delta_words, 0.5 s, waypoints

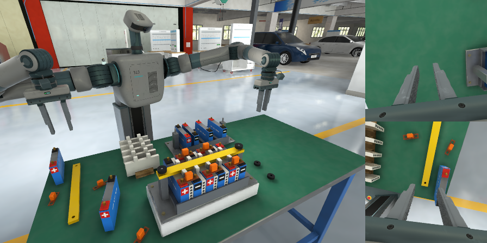R -483 314 625, 1 100 1, -87 2 -49, 50. L 436 360 928, 0 100 0, -91 0 -42, 32. Base. Camera 538, -1 42 91, 100 2 0

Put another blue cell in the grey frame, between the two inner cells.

R left 71 down 77 near 6 tipleft 1 L right 0 B500500500
